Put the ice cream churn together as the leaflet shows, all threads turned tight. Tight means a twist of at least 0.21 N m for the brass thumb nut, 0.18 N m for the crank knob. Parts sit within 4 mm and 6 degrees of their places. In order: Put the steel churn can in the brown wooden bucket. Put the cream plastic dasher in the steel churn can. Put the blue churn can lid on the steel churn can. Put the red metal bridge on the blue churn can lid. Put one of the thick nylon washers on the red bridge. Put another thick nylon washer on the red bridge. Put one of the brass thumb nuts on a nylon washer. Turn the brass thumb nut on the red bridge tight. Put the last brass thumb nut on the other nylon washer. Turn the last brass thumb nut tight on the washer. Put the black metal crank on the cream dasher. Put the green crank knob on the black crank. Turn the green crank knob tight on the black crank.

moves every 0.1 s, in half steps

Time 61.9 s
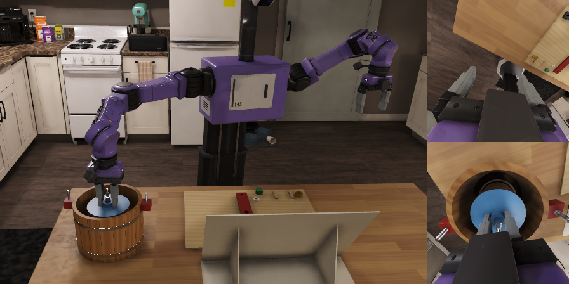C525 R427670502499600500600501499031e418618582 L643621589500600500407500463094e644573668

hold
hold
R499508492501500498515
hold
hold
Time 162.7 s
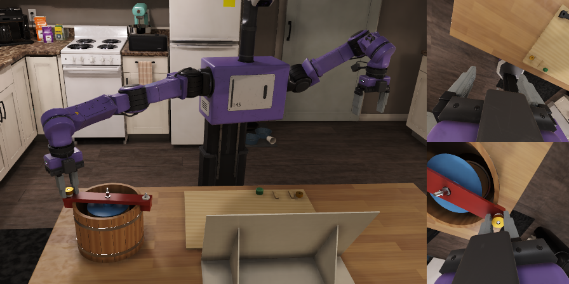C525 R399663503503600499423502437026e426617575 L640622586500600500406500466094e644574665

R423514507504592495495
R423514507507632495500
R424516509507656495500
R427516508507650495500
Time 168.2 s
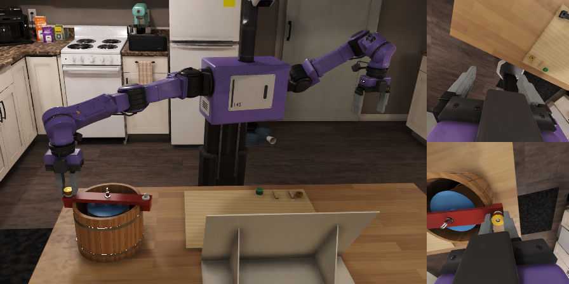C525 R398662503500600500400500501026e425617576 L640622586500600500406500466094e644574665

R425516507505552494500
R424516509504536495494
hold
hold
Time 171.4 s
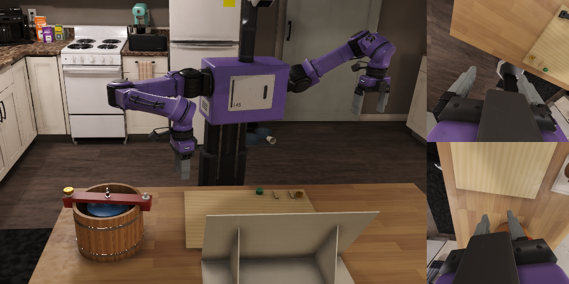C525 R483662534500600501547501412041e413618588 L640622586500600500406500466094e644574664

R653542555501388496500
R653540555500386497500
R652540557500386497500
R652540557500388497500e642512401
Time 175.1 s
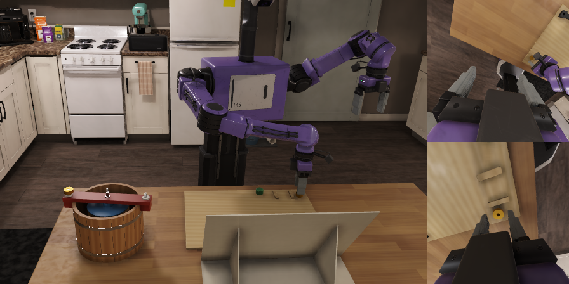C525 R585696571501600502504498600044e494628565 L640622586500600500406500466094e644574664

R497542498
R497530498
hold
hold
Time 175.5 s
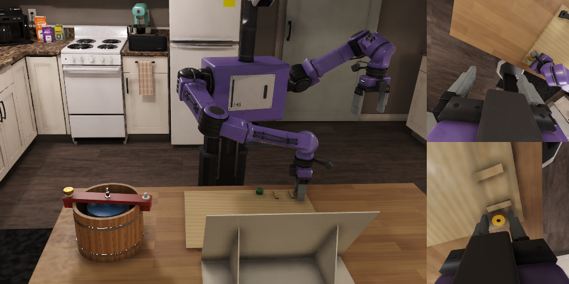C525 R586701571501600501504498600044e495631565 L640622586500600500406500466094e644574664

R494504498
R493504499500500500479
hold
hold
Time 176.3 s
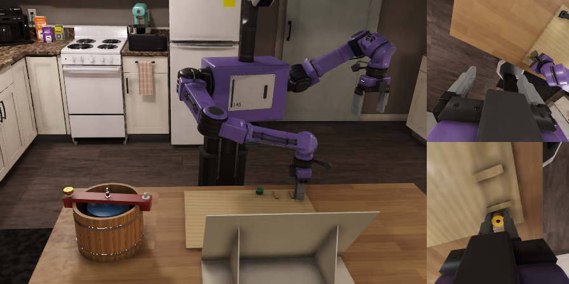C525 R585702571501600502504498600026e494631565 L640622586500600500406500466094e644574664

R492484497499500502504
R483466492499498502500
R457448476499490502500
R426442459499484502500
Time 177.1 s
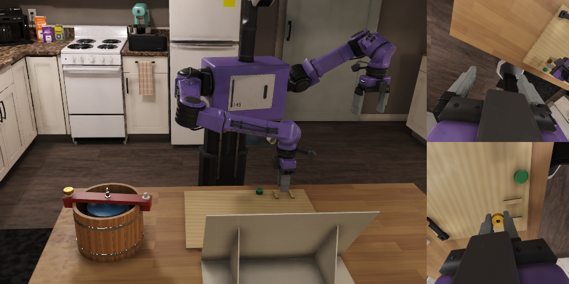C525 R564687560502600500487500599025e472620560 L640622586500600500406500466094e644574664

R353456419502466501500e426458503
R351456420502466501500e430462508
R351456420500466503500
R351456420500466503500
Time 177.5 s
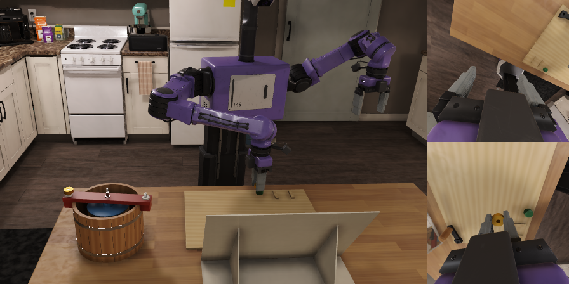C525 R540679547501600501468500595025e450615563 L640622586500600500406500466094e644574665

R353456419500466500500
R354456420500466500500
R355454418500466500500
R354456420502466501500
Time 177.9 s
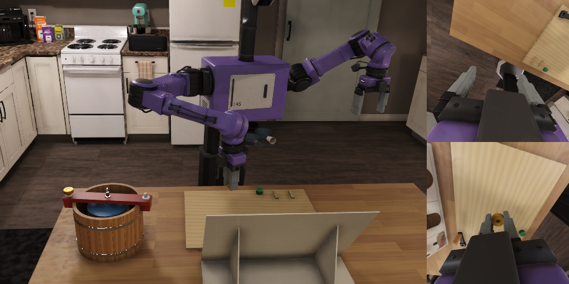C525 R516671534501600500450501586025e433610570 L640622586500600500406500466094e644574665

R353454419502466501500e473476522
R353454419502466501500
R354456417502466501500
R355454418502466501500
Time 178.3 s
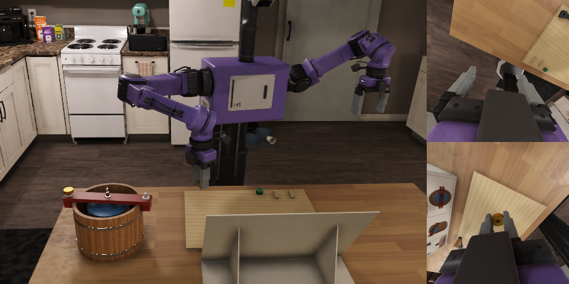C525 R492663521501600501434500575025e424609577 L640622586500600500406500466094e644574665

R355456418499466502500
R358456418499468502500
R366462421499472502500
R381466428500476500500
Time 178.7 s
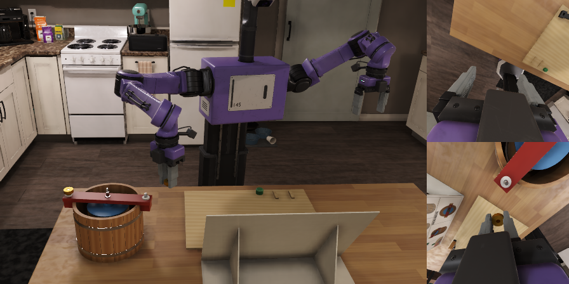C525 R468655508501600500421501561025e421606580 L640622586500600500406500466094e644574665

R407476444500482500500
R434484458502488501500
R463492473
R482498483
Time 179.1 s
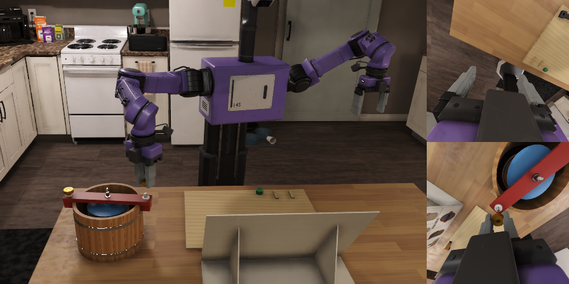C525 R455652501501600501416500554025e424604578 L640622586500600500406500466094e644574665

R495502491500498500500
hold
hold
hold
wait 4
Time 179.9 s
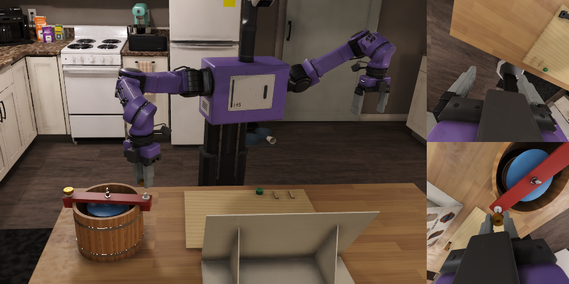C525 R454651501500600501416500554025e424604578 L640622586500600500406500466094e644574664

R501504493
R502504491
R503504490
hold
hold
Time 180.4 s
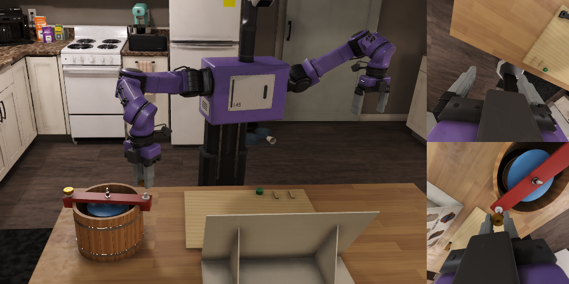C525 R455652500500600501416500554025e424604578 L640622586500600500406500466094e644574664

hold
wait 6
R501516498
R502530501
R502538501
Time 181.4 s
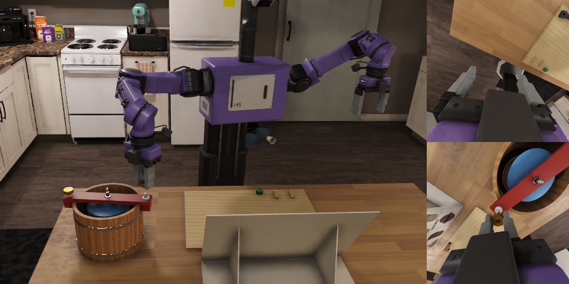C525 R455653501500600501416500554025e424605578 L640622586500600500406500466094e644574664

R502538501
R501534498
R501532496
R499528494
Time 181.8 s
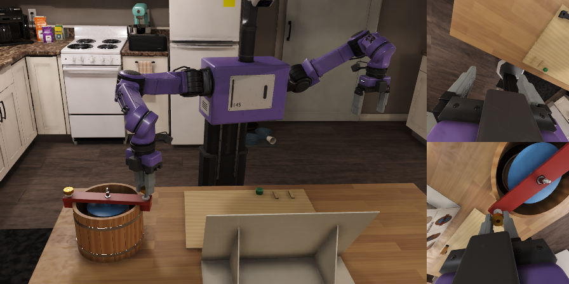C525 R455659501500600501416500554025e423607578 L640622586500600500406500466094e644574664

R499524494
R499516494
hold
R499508494
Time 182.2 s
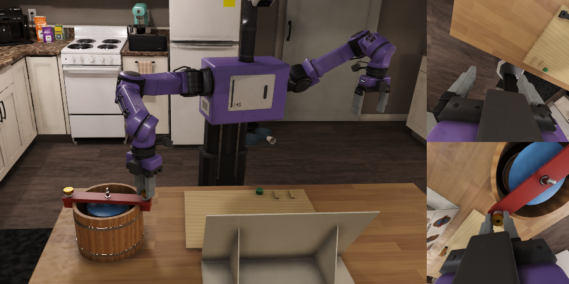C525 R455661501500600501416500554025e423607578 L640622586500600500406500466094e644574665

hold
hold
R499508494500546500500
R499508494500594500500
R499508494501632498500e502500497
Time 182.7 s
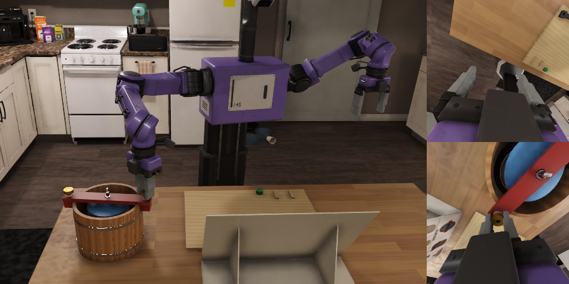C525 R455661501500600500429500570025e423608578 L640622586500600500406500466094e644574664

R499508494501642498500
R499508494503644500500
R499508494503644500500
R499508494503646500500
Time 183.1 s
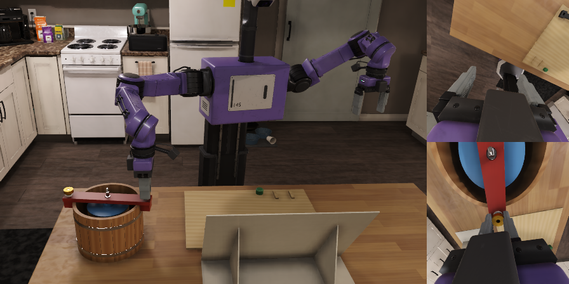C525 R455661501501600500504500600025e422609578 L640622586500600500406500466094e644574664

R499508494503646500500
R499508494503646500500
R499508494503644500500
R499508494503646500500
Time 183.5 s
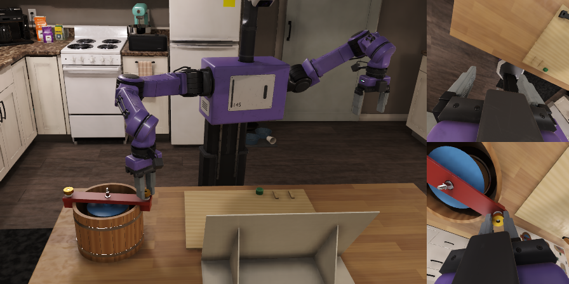C525 R455661501500600500577500563025e422610579 L640622586500600500406500466094e644574664

R499508494503646500500e505498497
R499508494503646500500e505500497
R499508494503646500500e505500497
R499506494503644500500e507496495
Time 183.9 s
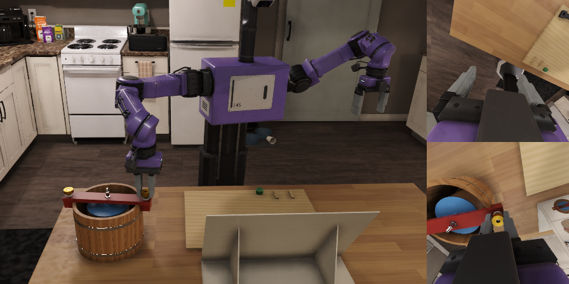C525 R455661501500600500599500484025e422612579 L640622586500600500406500466094e644574664

R499506494503646500500
R499506494503646500500
R499506494503644500500
R499506494501644498500
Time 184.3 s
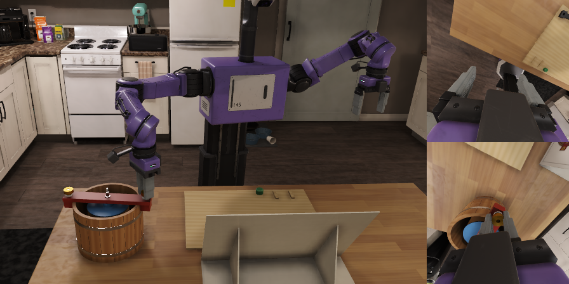C525 R455661501500600500553500415025e422613578 L640622586500600500406500466094e644574665

R499506494503644500500
R499506494503644500500
R499506494503644500500e507502495
R499506494503644500500
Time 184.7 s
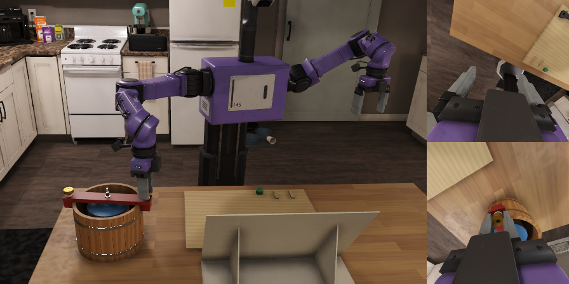C525 R455661501500600500472500404025e422614578 L640622586500600500406500466094e644574665

R499506494503644500500
R499506494503644500500
R498506496503640500500
R498506496501620498500
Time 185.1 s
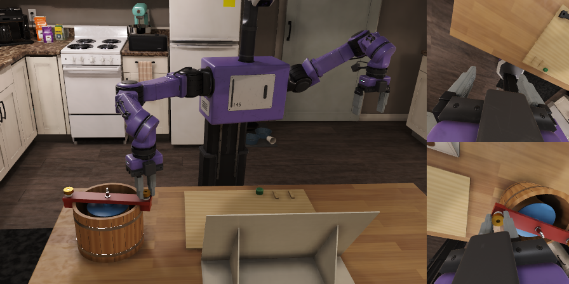C525 R455661501500600500410500457025e422615578 L640622586500600500406500466094e644574664

R498506496501592498500
R498506496501554498500
R499506494501526498500
hold
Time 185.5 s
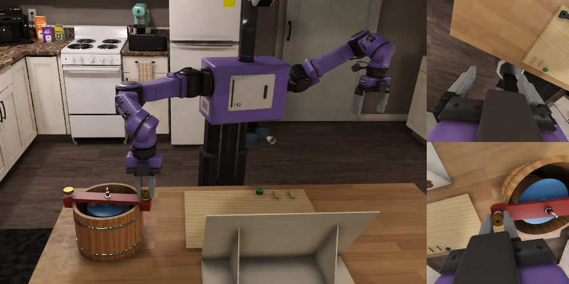C525 R455661501500600500400500498025e422616578 L640622586500600500406500466094e644574665

hold
hold
R499506494501500498510
hold
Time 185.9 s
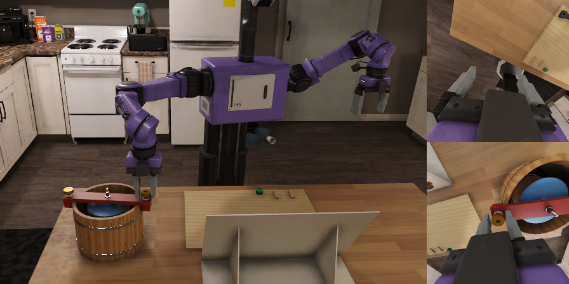C525 R455661501500600500400500499035e422616578 L640622586500600500406500466094e644574664

hold
hold
R500504497501490498500
R500504497500450500500
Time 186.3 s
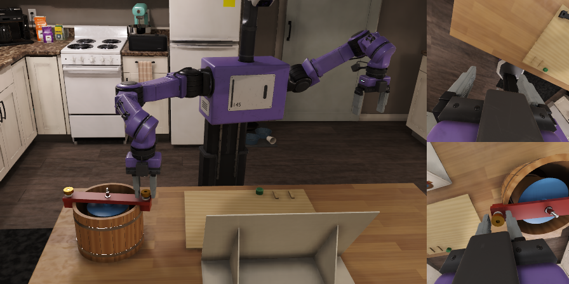C525 R455661501501600500400501496035e422616578 L640622586500600500406500466094e644574664

R500504497500404500500
R499504494500370500500
R499504494501358498500e508486493
R501504493501354498500
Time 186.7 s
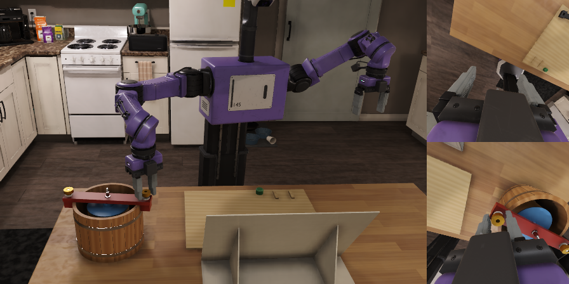C525 R455661501500600500428500431035e422615578 L640622586500600500406500466094e644574664

R501504496501352498500
R499504494500352500500
R501504496500352500500
R499504494500352497500
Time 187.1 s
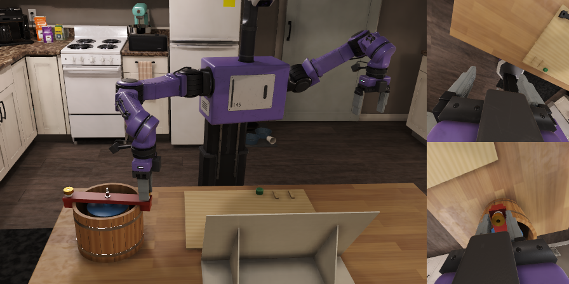C525 R455661501500600500506500400035e422614578 L640622586500600500406500466094e644574664

R499504494500352497500
R499504494501352498500
R499504494500354500500
R499504494500354500500e507486495
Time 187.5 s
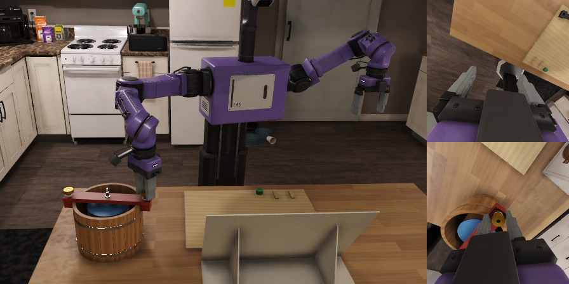C525 R455661501500600500580500440035e422612578 L640622586500600500406500466094e644574664

R499504494500352497500
R499506494500352497500
R499504494500352497500
R499504494501352498500
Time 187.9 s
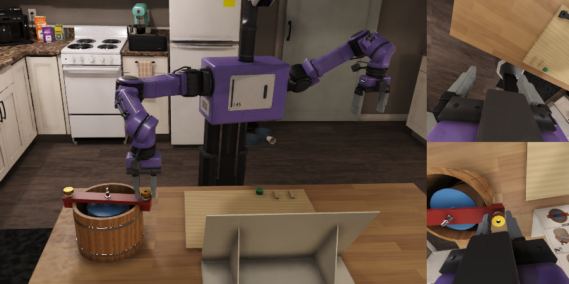C525 R455661501501600500598499522035e422611579 L640622586500600500406500466094e644574665

R501504496500352500500
R501504493500352500500
R502504494500354497500
R499504494501354498500
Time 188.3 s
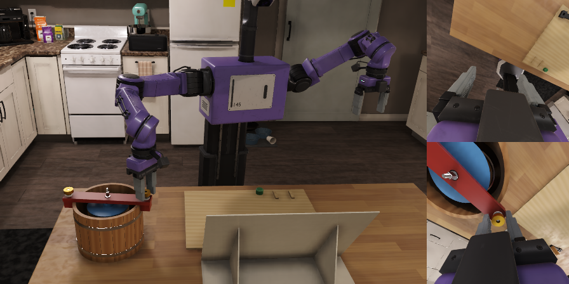C525 R455661501500600500547500588035e422610578 L640622586500600500406500466094e644574665

R499504494501352498500
R499504494501352498500e507486498
R499504494501356498500
R501504496501378498500
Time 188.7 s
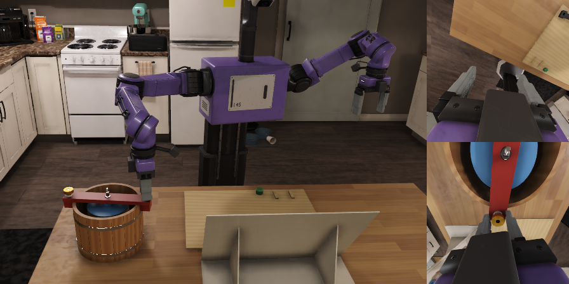C525 R455661501500600501464500593035e422609578 L640622586500600500406500466094e644574664

R499504494500406497488
R501504493501444498500
R499504494501474498494
hold
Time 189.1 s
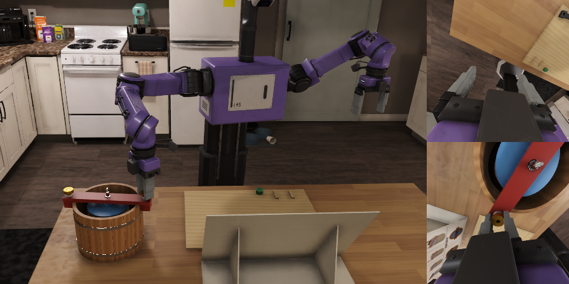C525 R455661501500600501436500577027e423609578 L640622586500600500406500466094e644574664

R499504494500506500500
R499504494500548500500
R499504494500594500500
R499504494501630498500
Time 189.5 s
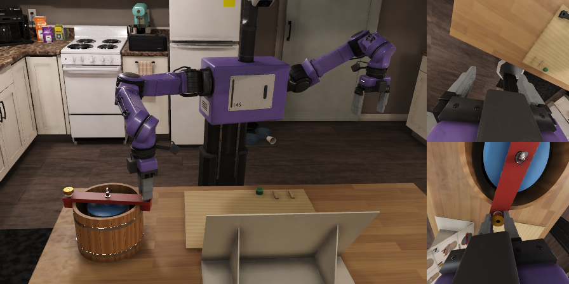C525 R455661501500600500464500593027e422609578 L640622586500600500406500466094e644574664

R499504494501644498500
R499504494503646500500
R499504494502648501500
R499504494502648501500
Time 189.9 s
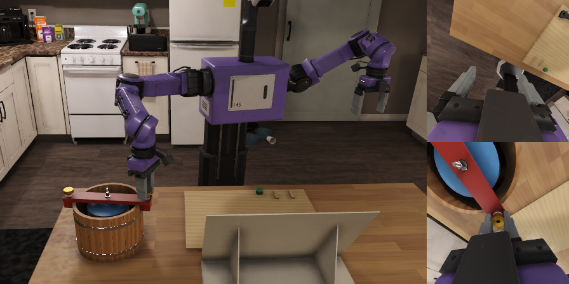C525 R455661502500600500547500588027e422609579 L640622586500600500406500466094e644574664

R501504493502648501500e507500495
R501504493500646500500
R501504493500646500500
R499504494500646500500 L498498496
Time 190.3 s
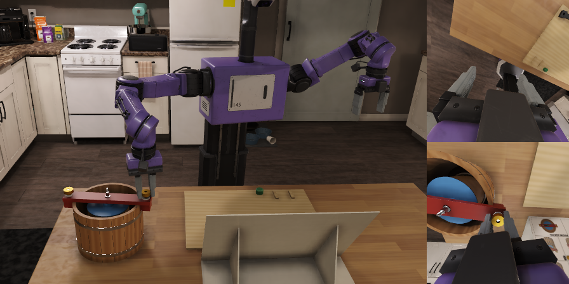C525 R455662502500600500598500522027e422611579 L640622586500600500406500466094e644574664

R499504494503648500500
R499504494503648500500
R499504494502648501500
R499504494502646501500
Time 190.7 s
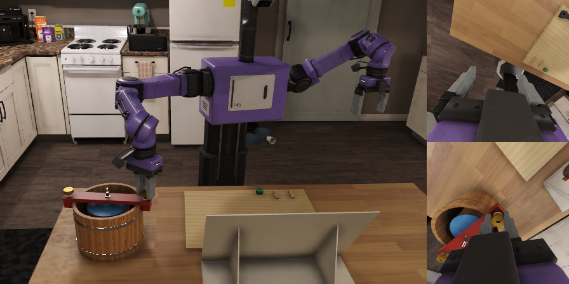C525 R455662502500600500580500440027e422612579 L640622586500600500406500466094e644574665

R499504494502646501500
R499504494502648501500
R499504494503648500500e507500495
R499504494503648500500
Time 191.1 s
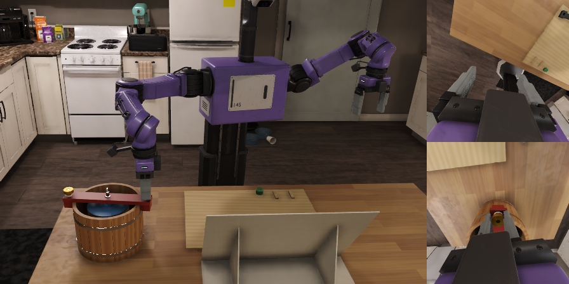C525 R455662501500600500506500400027e422613578 L640622586500600500406500466094e644574665

R499504494503646500500
R499504494503646500500
R499504494503646500500
R499504494503648500500
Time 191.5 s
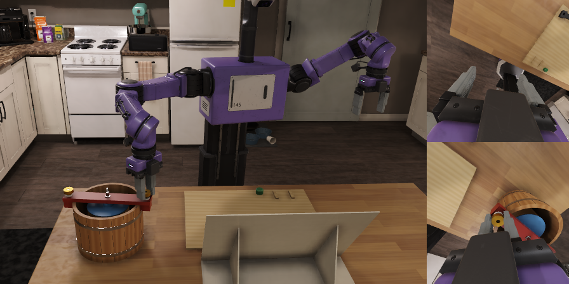C525 R455662501500600500428500430027e422615578 L640622586500600500406500466094e644574665

R499504494503644500500
R499504494501622498500
R499504494500592500500
R499504494500554500500
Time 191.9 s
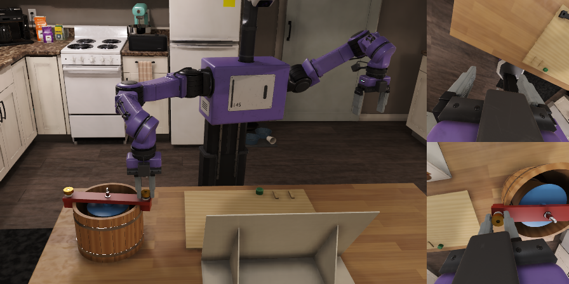C525 R455662501500600501400500492027e422616578 L640622586500600500406500466094e644574665

R499504494501526498500
hold
hold
hold
R499504494500500500510
